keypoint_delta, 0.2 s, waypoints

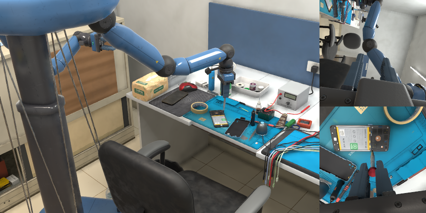R 284 899 1713, 0 100 0, -24 0 97, 16. L -272 677 1884, 86 1 -52, 0 -100 -1, 35. Base. Camera 1774, -2 49 87, 100 4 0

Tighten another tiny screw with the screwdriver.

R500503499487501516513501486 L501500500 B500500500
